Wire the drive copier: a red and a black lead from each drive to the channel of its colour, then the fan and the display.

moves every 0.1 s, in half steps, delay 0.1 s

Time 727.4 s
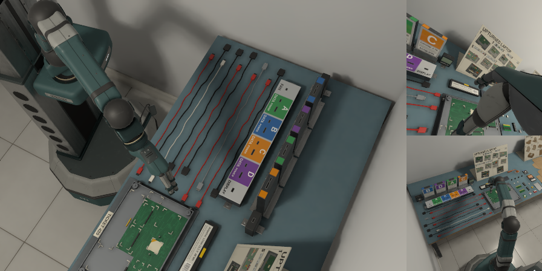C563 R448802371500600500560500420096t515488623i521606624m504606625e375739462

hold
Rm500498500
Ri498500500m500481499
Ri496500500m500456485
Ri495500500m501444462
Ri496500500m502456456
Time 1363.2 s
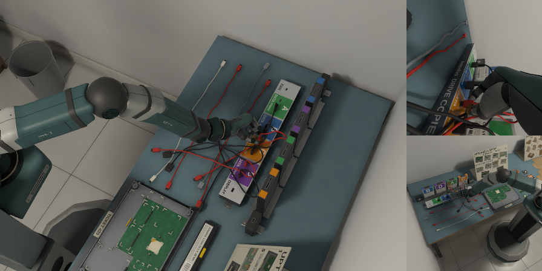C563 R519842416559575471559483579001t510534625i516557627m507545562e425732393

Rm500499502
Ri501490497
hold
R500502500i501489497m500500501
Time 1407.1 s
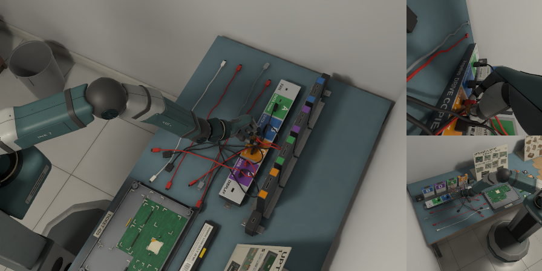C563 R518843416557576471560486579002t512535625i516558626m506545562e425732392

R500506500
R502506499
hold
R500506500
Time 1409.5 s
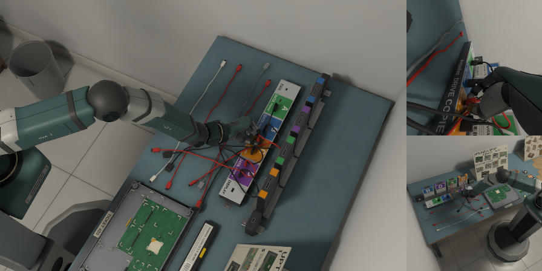C563 R518844415560576474562477575000t510540623i521560627m506545562e425734392

R498516497t508523490i501471486
Ri501470486
R498514497
R497514495
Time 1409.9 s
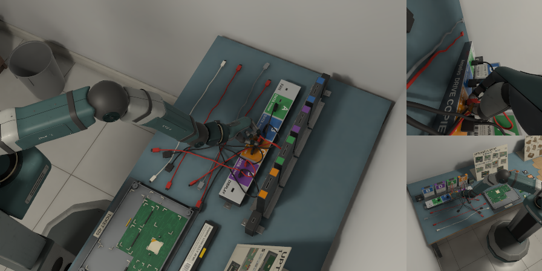C563 R518845415560576474562477575000t507540623i516561627m506545562e425735392

R497516495
hold
hold
hold
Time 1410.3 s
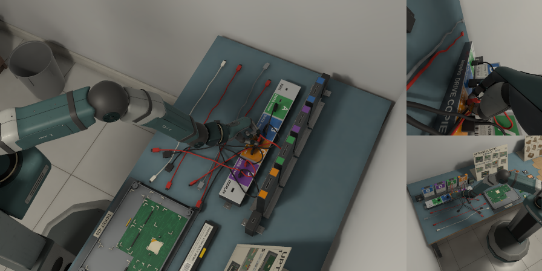C563 R518845415560576474562476575000t507541622i517561627m506545562e425735392

R497516495t511528486i506463480
R495518496t512530485i507461479
R496518493
R498518492
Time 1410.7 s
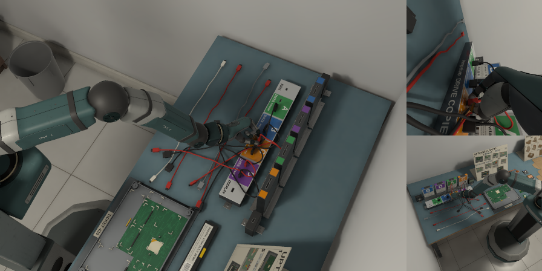C563 R518845416560576474562476575000t505542621i516561627m506545562e425736392

hold
R495518491
R495520491
hold
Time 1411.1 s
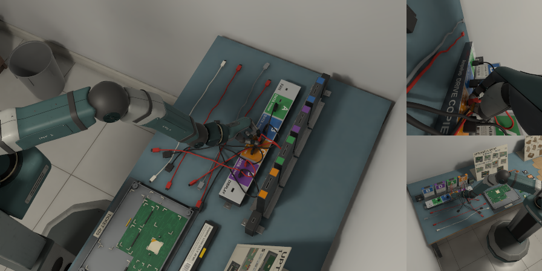C563 R518846416560576474562476575000t505543621i516561627m506545562e425736392

hold
hold
hold
hold
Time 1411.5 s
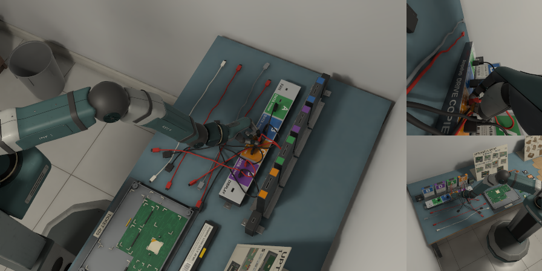C563 R518846415560576474562476575000t504543621i516561627m506545562e425736392

hold
hold
hold
hold
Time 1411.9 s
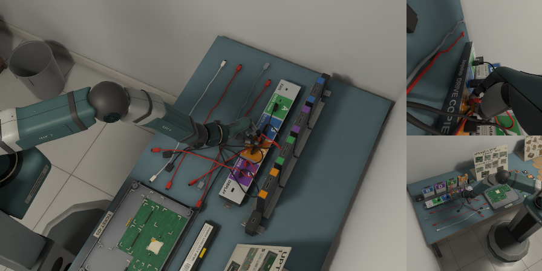C563 R518846415560576474562476575000t504543621i516561627m506545562e425736392

R496516493t514524490i507464483
R497516495t513520492i506467485
R498514497t512518493i505470487
Rt513517494i505471488
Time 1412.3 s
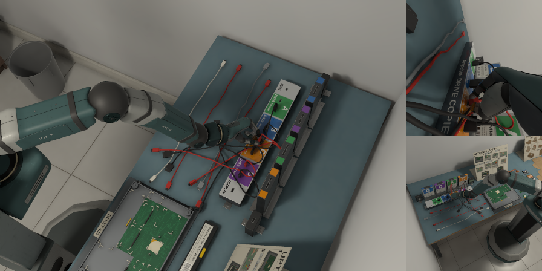C563 R518846416560576474562476575000t504543621i516562627m506545562e425736392

R500512496t512515495i504472489
Ri504473490
R499512498t512514496i504474490
Ri502475490
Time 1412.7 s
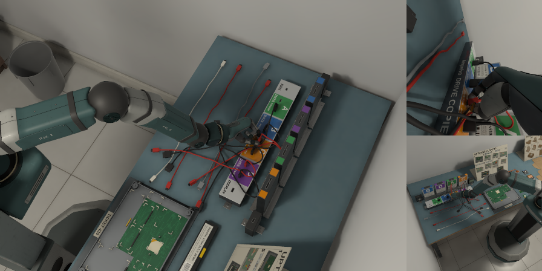C563 R518846416560576474562477575000t505542622i515562627m506545562e425736392

Rt511514496
hold
hold
R497516499i499477491
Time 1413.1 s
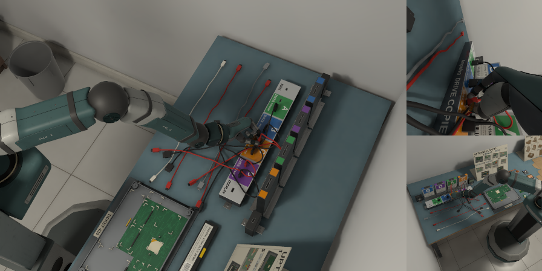C563 R518845415560576474562476575000t507542622i521560627m506545562e425736392

Rt509513496
hold
hold
hold
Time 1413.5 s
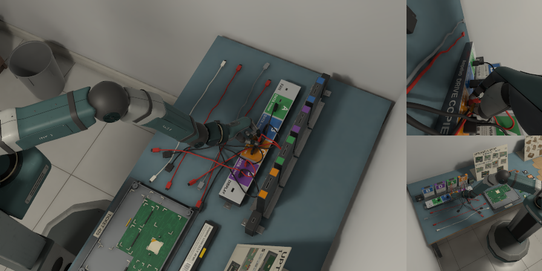C563 R518846416560576474562477575000t505541622i515561627m506545562e425736392

R499510498t511513496i504478492
R499508498t511511497i503480493
R499506498t511509498i503482494
R499504498497500502500t511508498i502483494
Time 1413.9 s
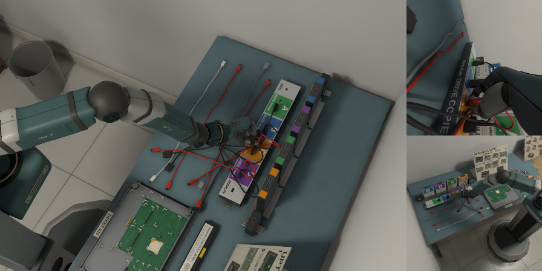C563 R518846416559576474562477575000t505540623i515561627m506545562e425736392

R499502498497498502500i503484495
R499502498t510508498
Ri502485495
R499504498t508509498
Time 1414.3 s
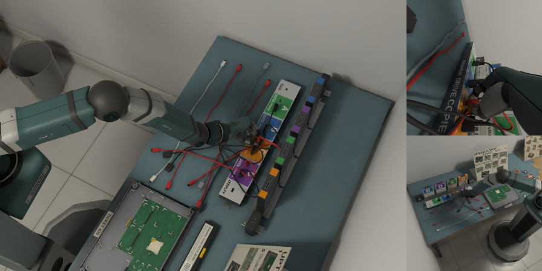C563 R518845415559576474561478576000t508538623i517560627m506545562e425735392

Rt508509498
Ri501486496
hold
Rt507509498
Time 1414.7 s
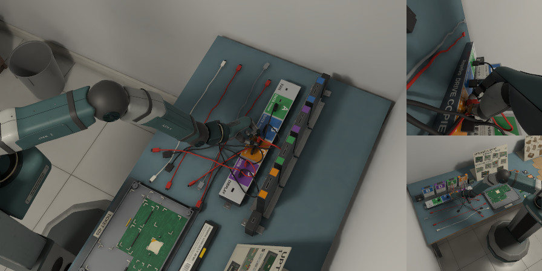C563 R518845415559576474562478576000t508538624i516560627m506545562e425735392

hold
R499504498i502487496
R500500500t507505499i501491497m500499503
R501496502t507498500i500498498m500499504
